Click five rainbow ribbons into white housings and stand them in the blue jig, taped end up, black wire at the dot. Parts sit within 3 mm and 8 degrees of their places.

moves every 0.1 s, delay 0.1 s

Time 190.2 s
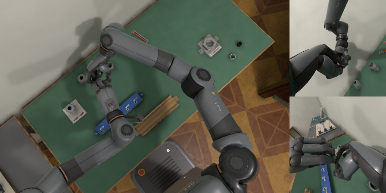C580 R450726299519565426402517489006t517530608i525558609m506545563r486542557e542690294 L452720295450571551518565427015t517469623i525438624m506437624r486437621e417669197

L497500499
hold
hold
hold
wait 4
L501500500499499500500e502495504
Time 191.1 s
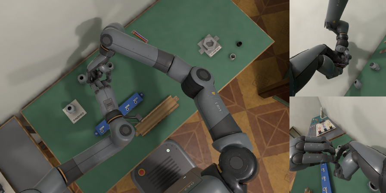C580 R450726299519565426402517489006t517530608i525558609m506545563r486542557e542690294 L451720295450571551518565427015t517469623i525438624m506437624r486437621e416669196

L502499501498499500500e502494505
L503499501497499500500e502499503
L503500501497499500500e501500504
hold
hold
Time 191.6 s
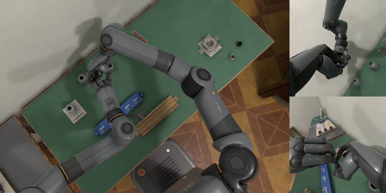C580 R450726299519565426402517489006t517530608i525558609m506545563r486542557e542690293 L452720295450573547520562424015t517469623i525438624m506437624r486437621e417667198

hold
Lt500499500i500502500m500502500r500503500
Lt500497500i500504500m500504500r500505500
Li500504500m500504500
Lt500497501i500505500m500504500r500505500
Lt500498501i500505500m500504500r500505500
Lt500497500i500505500m500504500r500505500
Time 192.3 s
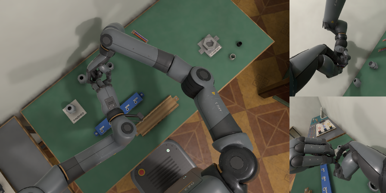C580 R450726299519565426402517489006t517530608i525558609m506545563r486542557e542690293 L452720295450573547520562424007t517466623i524443625m506442624r487443621e418667198

Lt500495500i500505500m500505500r500505500
Lt500495500m500505500
Lt500495500i500501500
Lt501493498i500505498m500501499r500504500
Lt502480492i499513495m500504497
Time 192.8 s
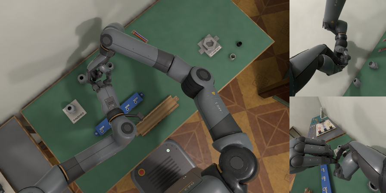C580 R450727299519565426402517489006t517530608i525558609m506545563r486542557e542690293 L452720295450573547520562424000t517462624i524447625m506447625r487449621e418667198

Lt504469483i498520490m500508494
Lt505467481i498521489m500510494
Lt505467482i498523488m500512494
hold
Lt506468483i498523489
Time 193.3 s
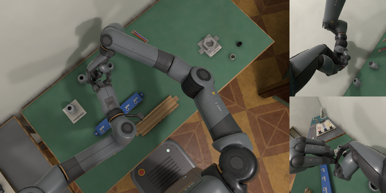C580 R450726299519565426402517489006t517530608i525558609m506545563r486542557e542690294 L452720295450573547520563424000t516459622i524448625m506446624r487452621e418667198

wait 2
Rt501503499i500497499
Rt501500500i500499500
Rt500499500i500501500
Rt500498500i500502500
Rt500496500i501506500m500500502r500499501
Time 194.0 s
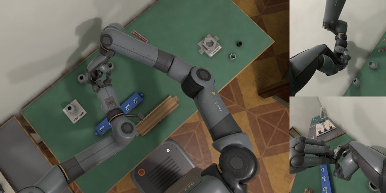C580 R450727299519565426402517489006t517529608i525558610m506545563r486542557e542690293 L452720295450573547520562424000t516459623i524448625m506447624r487452621e418667198

Rt500493500i501510500m500499505r500499505
Rt500496500m500500506r500498506
Rm500500506r500498506
Rm500500506r500499505
Rr500500504
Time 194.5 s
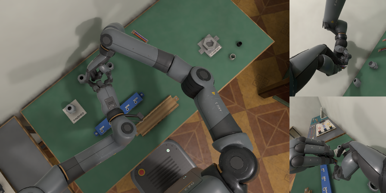C580 R450726299519565426402517489017t517523608i526568609m506545569r487540563e542690293 L452720295450573547520562424000t516459623i524448625m506447624r487452621e418667198

Rm500499503
hold
hold
R500498502m500500501 L500499499
R499496505 L501499497
R497493508500499502500 L501499493499500499500
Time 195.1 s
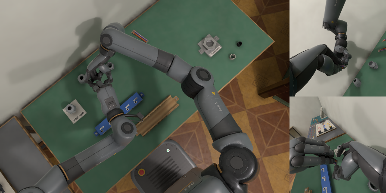C580 R450726299519565426402517489016t517524608i526569609m506544574r487540566e541690293 L452720295450573547520562424000t516459623i524448625m506447624r487452621e417667198

R495493508500498505500 L500500489498499499500
R492496505501496512500 L499501483495496497500
R491501501502494518500 L497503476491492495500
R490506496503492524500 L494508469486487493500e495498493
R489511490504490528500 L491515464482484491500e495500493
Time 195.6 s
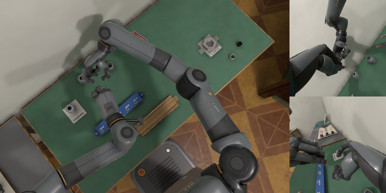C580 R447724302512568428401500483016t517524608i526569609m506544575r487540566e537689292 L452720287451578538527555421000t516459623i524448625m506447624r487452621e416667195

R488514488506489530500 L491523461480483490500e496504494
R487515488507489531500 L491530461479482491500e499509497
R488516487509488530500 L491535464480483492500e500514499
R488515487511487529500 L492537468482485493500t507468483m500513493e501515500
R488515487512487528500 L494535475486488495500
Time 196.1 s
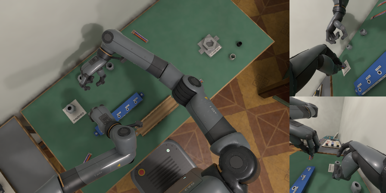C580 R439732297486575436421452462016t517524608i526569609m506544575r487540566e534697287 L448734265461592494558520421000t516459623i524448625m506447624r487452621e414670192

R488514487514487528500 L496532483491492497500
R488515487516487527500 L499525491495496499500
R488515487517487526500 L500518496498498500500
R488515487519487525500 L500512498499499500500
R488515487521487524500 L500507499
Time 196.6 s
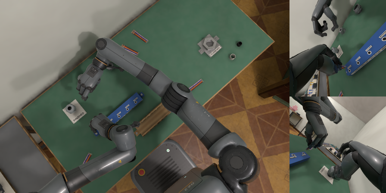C580 R432740290459576449464436432016t517524608i526569609m506544575r487540566e524697281 L446749256468591475569505428000t517459623i524448625m506447624r487452621e415678192

R488515486522487523500 L500503500
R489515486522488521500
R490513488521490518500e508515500
R491511490518491515500e509511500 Le500497501
R494508493513494511500e506509500
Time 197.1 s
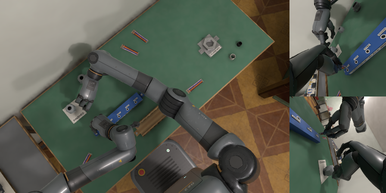C580 R425748283438571467504462408016t517524608i526569609m506544575r487540566e523702278 L446752256468591474569504428000t517459623i524448625m506447624r487452621e415679192

R496505495509496507500
hold
R500501499501500501500
hold
hold
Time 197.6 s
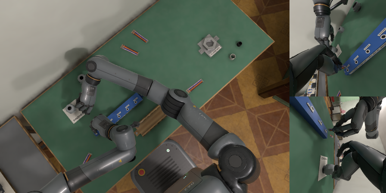C580 R423750281431568473515477404016t517524608i526569609m506544575r487540566e525705277 L446751256468591474569504428000t517459623i524448625m506447624r487452621e415678193

hold
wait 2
L500501500501500500500
L500502501502501501500
L500504501503501502500
L500505501504501503500t508469484i498523488
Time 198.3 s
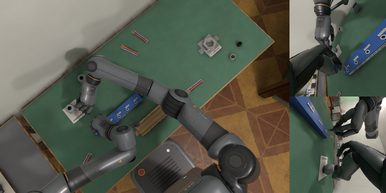C580 R423750281431568473514476404016t517524608i526569609m506544575r487540566e525705277 L446752256467591476569506428000t517459623i524448625m506447624r487452621e415679193

L499505500504501503500
L499503500503501502500
L499502500
hold
L500500500
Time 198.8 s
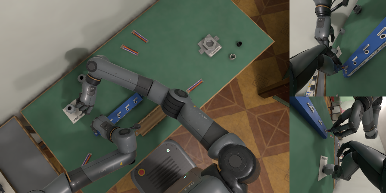C580 R423750281431568473514476404016t517524608i526569609m506544575r487540566e525705277 L446754257463591481567512427000t517460623i524448625m506447624r487452621e415680193

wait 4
L500500500
L500501500500501500500
L499502500
L499502499
L500502499
hold
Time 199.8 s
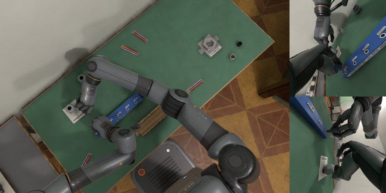C580 R423750281431568473514476404016t517524608i526569609m506544575r487540566e525705277 L445755257463591482567512427000t517460623i524448625m506447624r487452621e415680192

L500501500
hold
hold
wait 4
L500501500
hold
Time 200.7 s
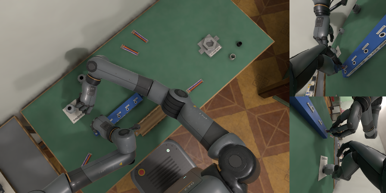C580 R423750281431568473514476404016t517524608i526569609m506544575r487540566e525705277 L445755257463591482567512427000t517460623i524448625m506447624r487452621e415680192

L500503499
L500504499t506469484
L500506498
L500508498
L500510497
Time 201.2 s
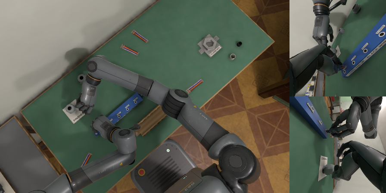C580 R423750281431568473514477404016t517524608i526569609m506544575r487540566e525705277 L445756257463591482567513427000t517460623i524448625m506447624r487452621e415681192

L499512497
L499512496t506467482i498521489m500511495
L499513496
hold
hold
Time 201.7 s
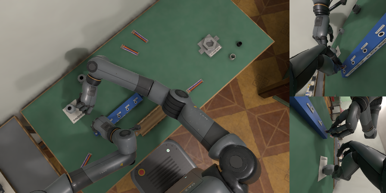C580 R423750281431567473514477404016t517524608i526569609m506544575r487540566e525705277 L446756257462591483567514427000t515459622i524448625m506446625r487452621e416682192

hold
hold
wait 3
L498513496
L498514496
L498516495
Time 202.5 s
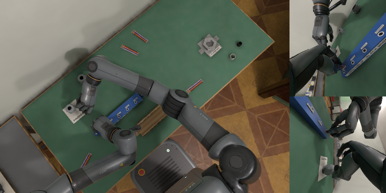C580 R423750281431567473514477404016t517524608i526569609m506544575r487540566e525705277 L446757257462591483567514427000t515458622i524448625m506445625r487452621e416682192

L499518494
L499518494
L498518494
Lt508471485
hold
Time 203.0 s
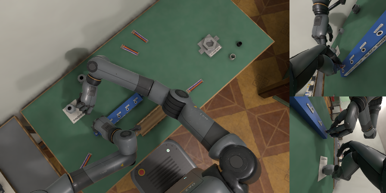C580 R423750281431567473514477404016t517524608i526569609m506544575r487540566e525705277 L446757256462591484566515427000t514456621i524446625m506443626r487452621e416683192

hold
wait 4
L498516494
hold
L499515494
L500514494
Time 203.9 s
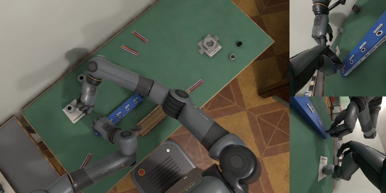C580 R423750281431567473514477404016t517524608i526569609m506544575r487540566e525705277 L446758256462591484566515427000t514455621i524445626m506443626r487452621e416683192

L500511494
L500508495
L501505497e500498501
L501503498
L501502498
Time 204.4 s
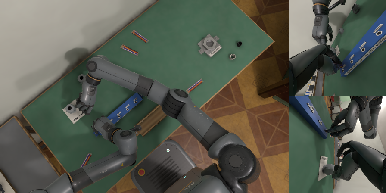C580 R423750281431568473514476404016t517524608i526569609m506544575r487540566e525705277 L446757256462591483567514427000t514455621i524445626m506442627r487452621e416682193

R500500500 L501501498499501499500
hold
hold
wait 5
L501502499t503485493i499513495m500508496
Lt501500500i500501500m500501500
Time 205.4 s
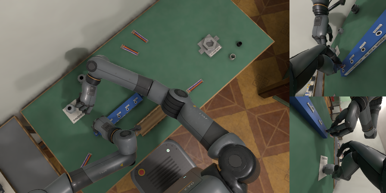C580 R423750281431568473514476404016t517524608i526569609m506544575r487540566e525705277 L446757256463591483566513426000t514455621i524445626m506443627r487452621e416682193

L501501499t500501500i500499500m500499500r500499500
Lt500501500i500499500m500498500r500498500
Lt500501499i500498499m500498499r500497500
Lt500502500m500497500r500496500
Lt501511501i501491499m500494499r499487501
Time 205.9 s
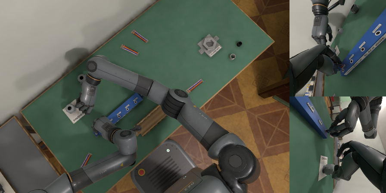C580 R423750281431568473514476404016t517524608i526569609m506544575r487540566e525705277 L446757256463591482566512426000t514458621i524442626m506440627r487450621e416682193

L500500500t502512502i501492499m500496499r499490500
Lt502509502i500496500r499492499
Lm500501499r500495499
Lt501501501i500502500
hold
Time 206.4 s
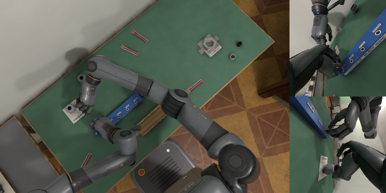C580 R423750281431568473514476404016t517524608i526569609m506544575r487540566e525705277 L446757256463591482566512426017t516469623i525435625m506436625r486439620e416682193

hold
hold
hold
Rt500498500i500502500 L500498500t500504500i500496500m500496500r500497500
L501495500t500510500i501491500m500491500r499491500
